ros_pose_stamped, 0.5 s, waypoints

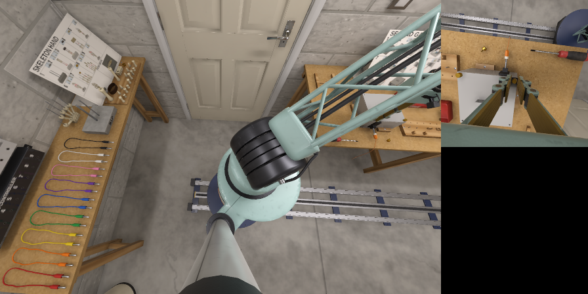R -240 -715 920, 0 0 -100, 76 65 0, 20. Base. Head -45 69. Camera 20 171 1627, 26 -26 -93, -71 -71 0
pose: {position: {x: -0.2404, y: -0.7148, z: 0.9195}, orientation: {x: -0.420, y: -0.908, z: 0.001, w: 0.001}}
gripper: {position: 0.0203}
base: {forward: 0.0000, left: 0.0000, turn_left: 0.000}
head: {pan: -0.787, tilt: 1.199}

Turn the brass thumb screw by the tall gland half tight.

pose: {position: {x: -0.2393, y: -0.7150, z: 0.9185}, orientation: {x: -0.022, y: -1.000, z: 0.001, w: 0.000}}
